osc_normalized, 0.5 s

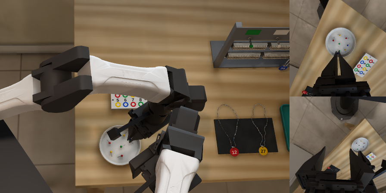R 327 -72 170, -1 -1 -100, -2 100 -1, 75. L 399 66 55, -20 2 -98, -4 100 3, 5. Camera 123 -159 1160, 31 25 -92, 79 -60 11

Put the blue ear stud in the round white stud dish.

[0.000, 0.000, 0.000, 0.000, 0.000, 0.000, -1.00, -0.025, -0.055, -0.041, -0.001, 0.059, 0.001, 0.92]
